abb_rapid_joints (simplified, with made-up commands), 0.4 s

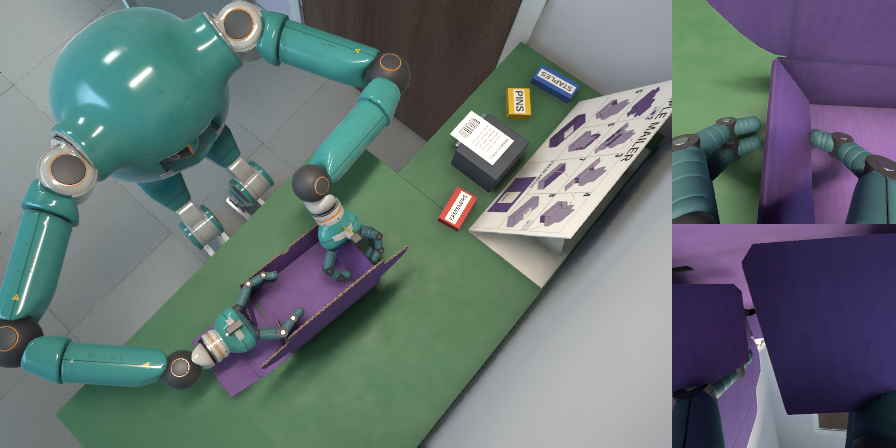R joints 96 81 -71 100 -3 41 -1, 556 -89 74, 10 98 -18, -99 11 8, 70, tips 0 -44 146, 12 44 146, -12 43 147. L joints 109 55 -63 112 -128 87 -15, 614 72 22, 63 -6 -77, -9 -100 1, 48, tips 0 33 133, 12 -31 135, -12 -31 136. Torso joints 299. Base. Camera 817 -140 1159, -26 20 -95, 70 71 -4
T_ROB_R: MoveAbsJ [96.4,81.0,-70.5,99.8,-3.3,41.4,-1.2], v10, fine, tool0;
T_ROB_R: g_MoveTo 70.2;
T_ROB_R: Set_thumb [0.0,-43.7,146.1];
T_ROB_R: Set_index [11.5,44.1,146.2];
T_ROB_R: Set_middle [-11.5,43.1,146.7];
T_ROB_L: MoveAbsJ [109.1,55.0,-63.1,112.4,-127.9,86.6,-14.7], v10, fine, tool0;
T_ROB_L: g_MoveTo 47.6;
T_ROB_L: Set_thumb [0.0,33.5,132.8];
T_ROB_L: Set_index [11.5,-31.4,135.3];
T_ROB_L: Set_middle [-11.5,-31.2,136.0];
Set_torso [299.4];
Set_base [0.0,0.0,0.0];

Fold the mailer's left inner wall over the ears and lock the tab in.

T_ROB_R: MoveAbsJ [92.1,79.5,-68.6,98.9,-0.4,41.6,-6.2], v50, fine, tool0;
T_ROB_R: g_MoveTo 70.6;
T_ROB_R: Set_thumb [0.0,-45.1,145.9];
T_ROB_R: Set_index [11.5,43.0,146.3];
T_ROB_R: Set_middle [-11.5,43.5,146.7];
T_ROB_L: MoveAbsJ [108.9,55.4,-63.0,112.0,-127.8,86.2,-15.3], v10, fine, tool0;
T_ROB_L: g_MoveTo 29.7;
T_ROB_L: Set_thumb [0.0,26.5,129.8];
T_ROB_L: Set_index [11.5,-27.2,133.7];
T_ROB_L: Set_middle [-11.5,-27.1,134.4];
Set_base [0.0,0.1,0.0];
